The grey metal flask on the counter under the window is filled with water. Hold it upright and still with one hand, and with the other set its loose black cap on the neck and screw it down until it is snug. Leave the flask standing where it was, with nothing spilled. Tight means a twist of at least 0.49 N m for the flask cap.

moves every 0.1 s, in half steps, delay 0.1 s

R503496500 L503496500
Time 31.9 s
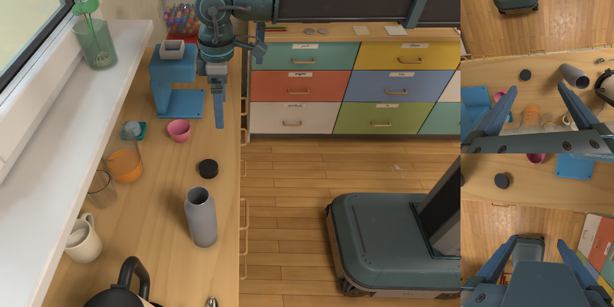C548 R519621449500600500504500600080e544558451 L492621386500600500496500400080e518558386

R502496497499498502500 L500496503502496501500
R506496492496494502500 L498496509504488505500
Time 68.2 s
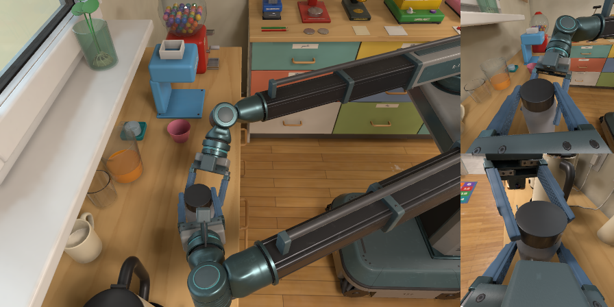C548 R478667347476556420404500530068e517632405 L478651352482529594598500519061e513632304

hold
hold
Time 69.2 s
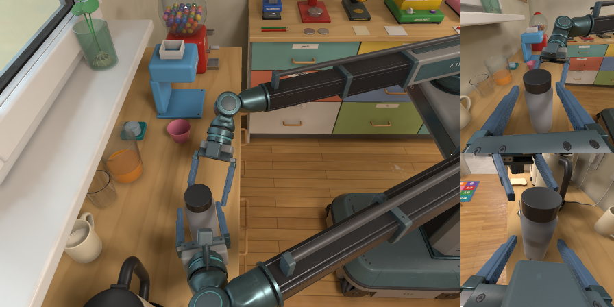C548 R482667360477555420404501528080e520632414 L480651340483529594598500518074e513632295

R519496564 L514496438
R513496545 L510496460
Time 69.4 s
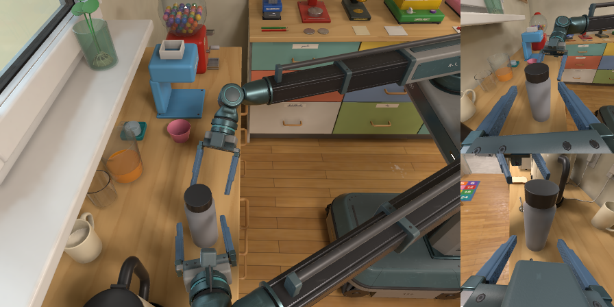C548 R484667367477555420404501528080e523632422 L481651332483529594598500518080e515632288

R506496525 L507494480
hold
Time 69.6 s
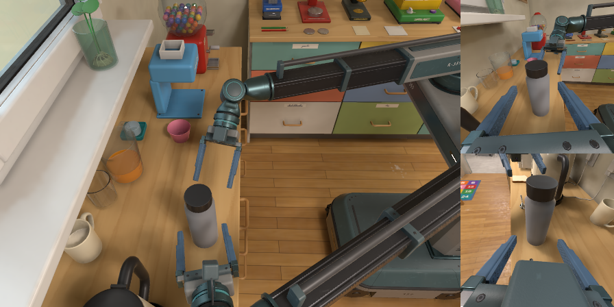C548 R485667371477555420404500528080e524632426 L482651328483529594598500518080e515632283

L502496501
L500496503
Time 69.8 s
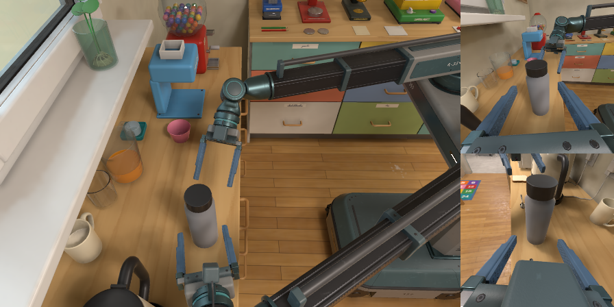C548 R485667372477555420404501528080e524632427 L482651328483529594598500518080e515632282

hold
hold
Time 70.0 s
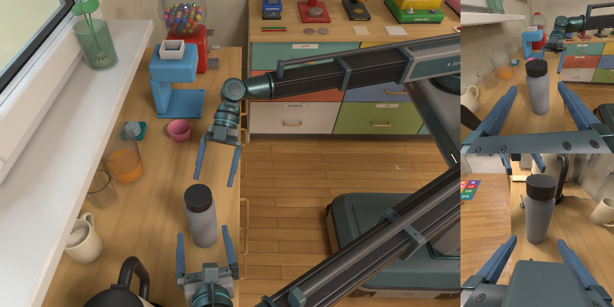C548 R485667372477555420404501528080e524632427 L482651328483529594598500518080e515632282

R503494502
hold
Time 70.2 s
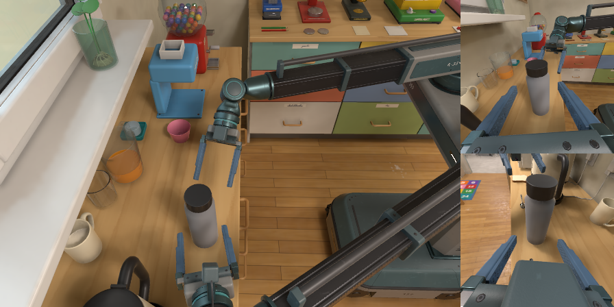C548 R485667372477555420404501528080e524632427 L482651328483529594598500518080e515632282

R503494502
hold
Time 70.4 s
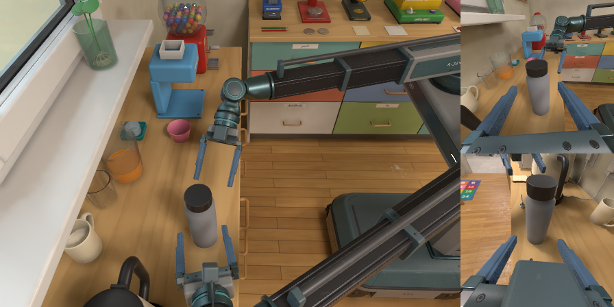C548 R485667372477555420404501528080e524632427 L482651328483529594598500518080e515632282

hold
hold
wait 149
done
